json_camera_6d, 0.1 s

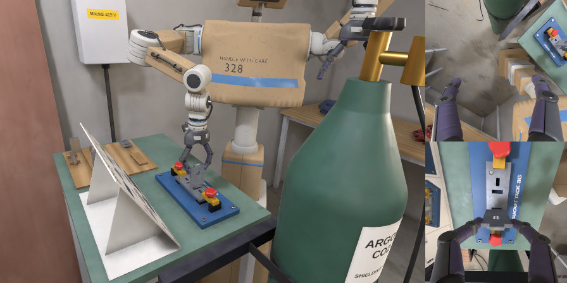R -54 91 903, -4 92 39, 82 -19 54, 47, tips 0 -31 145, 0 32 146. L 388 -187 756, -4 92 39, -98 -11 15, 126, tips 0 75 146, 0 -74 147. Base. Camera 560, 4 -92 -39
{"right": {"position": [-0.054, 0.091, 0.903], "rotation": [-0.570, -0.340, 0.748, 0.821, -0.193, 0.538], "gripper": 0.047, "thumb": [0.000, -0.031, 0.145], "index": [0.000, 0.032, 0.146]}, "left": {"position": [0.388, -0.187, 0.756], "rotation": [-0.181, 0.376, -0.909, -0.983, -0.107, 0.152], "gripper": 0.126, "thumb": [0.000, 0.075, 0.146], "index": [0.000, -0.074, 0.147]}, "base": [0.000, 0.000, 0.000]}

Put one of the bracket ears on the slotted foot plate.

{"right": {"position": [-0.054, 0.095, 0.905], "rotation": [-0.570, -0.341, 0.748, 0.821, -0.192, 0.538], "gripper": 0.032, "thumb": [0.000, -0.001, 0.134], "index": [0.000, -0.011, 0.127]}, "left": {"position": [0.388, -0.187, 0.756], "rotation": [-0.181, 0.376, -0.909, -0.983, -0.106, 0.152], "gripper": 0.126, "thumb": [0.000, 0.075, 0.146], "index": [0.000, -0.074, 0.147]}, "base": [0.000, 0.000, 0.000]}
